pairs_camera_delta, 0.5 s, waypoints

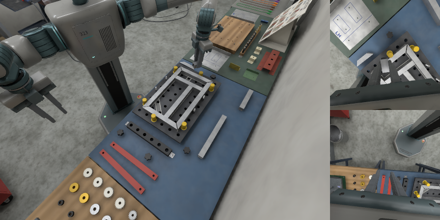R -407 18 587, 2 53 85, 63 -66 40, 38. L 187 -267 898, 3 53 85, 38 78 -50, 24. Base. Camera 755, -2 -53 -85

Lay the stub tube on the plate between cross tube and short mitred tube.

R: position x=+0 y=+0 z=+0 | L: position x=-47 y=+50 z=+6 rotation rx=-0.5 ry=-17.1 rz=-26.3 grip=-11 | base forward=+0 left=+0 turn_left=+0.0
